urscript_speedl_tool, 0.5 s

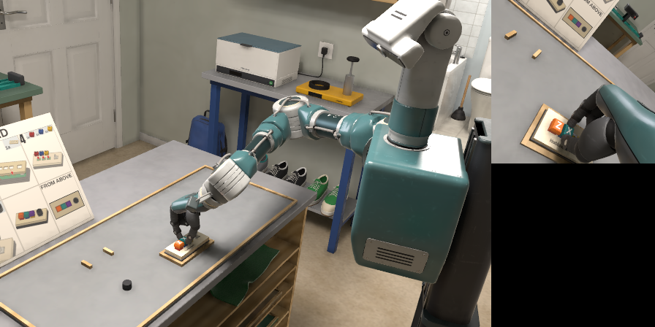R -90 710 1036, -2 100 2, -82 -2 57, 4, tips 15 33 124, 16 59 125, 6 45 63, -10 43 56, -22 42 51. Base. Camera 762, 4 43 90, 100 -8 0

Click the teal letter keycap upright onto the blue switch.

speedl(in_tool([-0.001, -0.002, 0.014, 0.00, 0.00, 0.00]), a=5)
rq_move(255)
set_thumb([0.000, 0.000, 0.000])
set_index([0.000, 0.000, 0.000])
set_middle([0.000, 0.000, 0.000])
set_ring([0.000, 0.000, 0.000])
set_little([0.000, 0.000, 0.000])
set_base([0.000, 0.000, 0.000])
